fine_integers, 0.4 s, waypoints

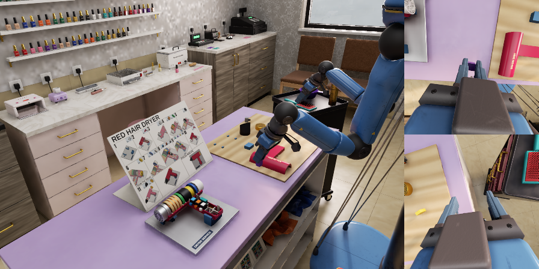R 533 -256 119, 50 -4 -87, -9 -100 0, 68. L 401 462 142, 41 -4 -91, -9 -100 1, 19. Base. Camera -39 1313 730, 57 -68 -46, -78 -63 -4
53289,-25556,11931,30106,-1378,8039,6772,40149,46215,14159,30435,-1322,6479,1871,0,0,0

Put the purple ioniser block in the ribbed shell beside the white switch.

53291,-25540,11931,30098,-1379,8035,6772,42256,60873,14276,30678,-540,6439,0,1,-9,-2
